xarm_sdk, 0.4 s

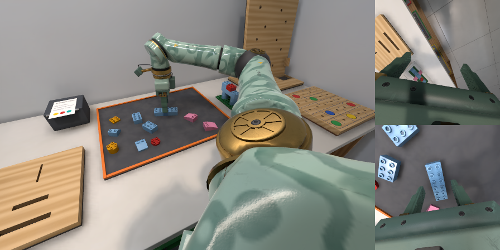R 450 -572 50, 0 -1 -100, 37 -93 1, 58. L 511 110 236, 1 0 -100, 0 100 0, 110. Base. Head -73 39. Camera 206 -82 390, 23 -74 -64, -96 -29 0
right.set_servo_cartesian([450.4, -572.3, 50.5, 179.4, 0.3, 21.5])
right.set_gripper_position(447)
left.set_servo_cartesian([510.5, 110.0, 236.2, -179.8, 0.4, -179.9])
left.set_gripper_position(850)
base.move(0.0, 0.0, 0.0)
head.move(-72.9, 39.4)

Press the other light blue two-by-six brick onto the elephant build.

right.set_servo_cartesian([450.3, -573.1, 40.4, 179.4, 0.1, 21.4])
left.set_servo_cartesian([510.7, 110.1, 235.9, -179.8, 0.3, -179.9])
base.move(-0.2, 0.0, 0.0)
